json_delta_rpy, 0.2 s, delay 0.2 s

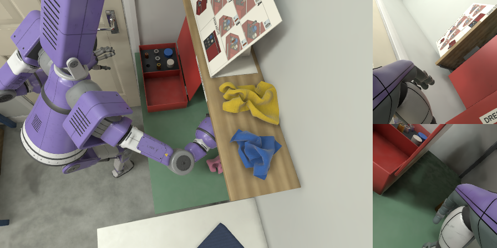R 544 -323 85, 6 -2 -100, 52 85 1, 22, tips 15 21 124, 15 73 126, 6 43 74, -10 40 66. L 285 200 102, 90 -22 -38, -36 9 -93, 96, tips 15 12 123, 21 -106 124, 4 -106 125, -13 -107 122. Base. Camera 43 -539 1113, 30 21 -93, 76 -64 11

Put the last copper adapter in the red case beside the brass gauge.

{"right": {"position": {"x": 27.5, "y": 27.5, "z": -0.7}, "rotation": {"roll": -0.4, "pitch": -0.5, "yaw": 3.0}}}
